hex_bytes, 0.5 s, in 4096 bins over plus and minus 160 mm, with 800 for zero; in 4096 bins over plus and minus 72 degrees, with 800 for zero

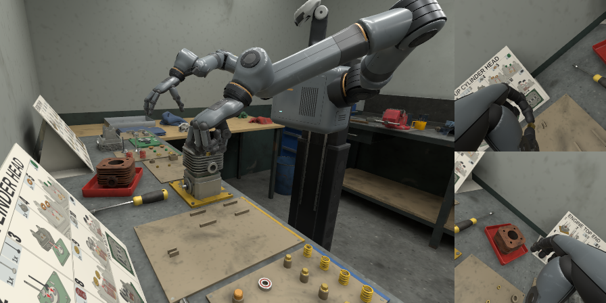R -237 147 990, 2 100 1, -83 3 -56, 96, tips 17 -21 118, 30 113 120, 6 114 121, -19 114 117. L -37 180 539, 0 100 0, 85 0 52, 0, tips 17 -34 107, 25 -55 109, 6 -45 64, -14 -43 56. Base. Camera 379, 1 29 96, 100 -4 0

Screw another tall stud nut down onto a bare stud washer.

800800800800800800000800800800800800800800800800800800800DA9A277718038038ACFFF800800800800800800800800800800800800800800800
